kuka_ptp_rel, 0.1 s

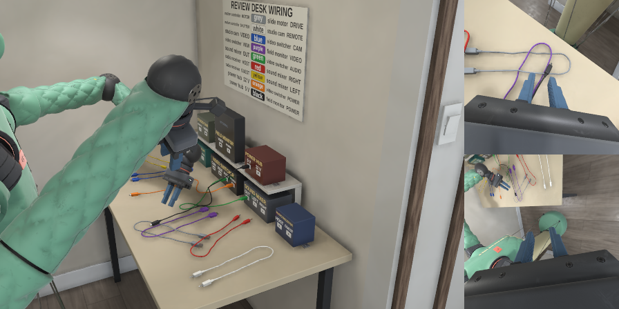R joints 120 100 -83 117 -49 105 -155, 438 -567 546, 8 52 -85, 15 -85 -50, 30. L joints 89 38 -111 105 -55 71 -101, 610 74 86, -58 -28 -77, -44 90 0, 26. Torso joints 711. Base. Camera 199 -1352 890, 40 83 -39, 90 -44 -1

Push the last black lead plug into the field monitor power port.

R: PTP_REL {A1 0.01, A2 0.06, A3 0.01, A4 0.08, A5 0.01, A6 -0.01, A7 0.01}
L: PTP_REL {A1 -0.77, A2 -1.35, A3 0.08, A4 -1.97, A5 0.06, A6 3.21, A7 -3.98}
SET_base({forward -0.1, left 0.1, turn_left 0.04})
